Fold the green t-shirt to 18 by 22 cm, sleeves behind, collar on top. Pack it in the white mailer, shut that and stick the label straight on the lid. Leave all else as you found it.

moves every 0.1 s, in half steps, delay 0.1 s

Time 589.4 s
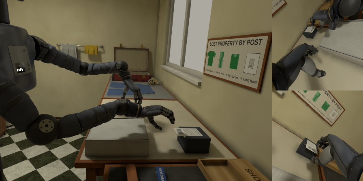C513 R538582441564576505576435506045t515516624i521577625m504577625r487578622l472579610e433564378 L495576493489599491419496558079t515500624i521406626m504407625r488406621l473407608e414538552

hold
hold
R503504501
R504508500501500497500
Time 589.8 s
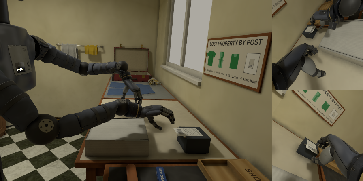C513 R538583441564576505576435506045t515516624i521577625m504577625r487578622l472579610e432564378 L495576493489599491419496558079t515500624i521406626m504407625r488406621l473407608e414538552

R506508499
R507508500501500497500
R507508500501500497500
R507508500501500497500
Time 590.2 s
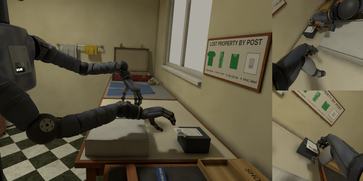C513 R540584441566575505575434506045t515516624i521577625m504577625r487578622l472579610e432564379 L495576493489599491419496558079t515500624i521406626m504407625r488406621l473407608e414538552

R507508500501500497500
R507506500500500496500
R507508500500500496500
R507508500501500497500
